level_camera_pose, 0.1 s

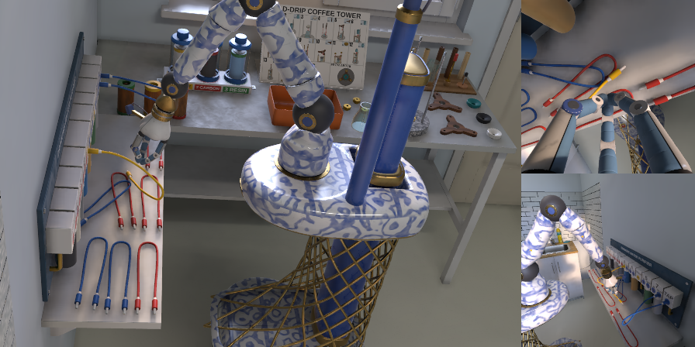R -171 1168 1585, -30 95 -9, 75 29 60, 0, tips 0 -7 146, 5 2 147, -5 2 148. Base. Camera 1253, 9 59 80, 99 -14 0
R457792646470595491575529560000t500500500i500500500m500500500 B500500500

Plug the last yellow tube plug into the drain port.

R458785649471596494560523577023t500519489i475486480m526486479
